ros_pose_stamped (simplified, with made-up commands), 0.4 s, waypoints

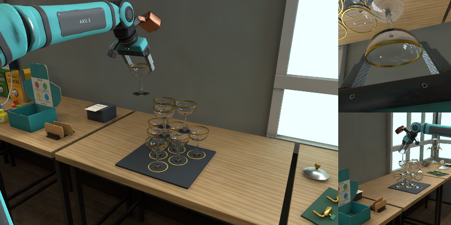R 634 217 361, 53 18 -83, -31 95 0, 85. Camera 6 -567 540, 66 66 -34, 71 -70 1
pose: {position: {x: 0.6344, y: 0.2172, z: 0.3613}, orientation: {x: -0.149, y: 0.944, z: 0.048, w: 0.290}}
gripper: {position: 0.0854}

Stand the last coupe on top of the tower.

pose: {position: {x: 0.6749, y: 0.1217, z: 0.3675}, orientation: {x: -0.129, y: 0.946, z: 0.039, w: 0.294}}
gripper: {position: 0.0800}
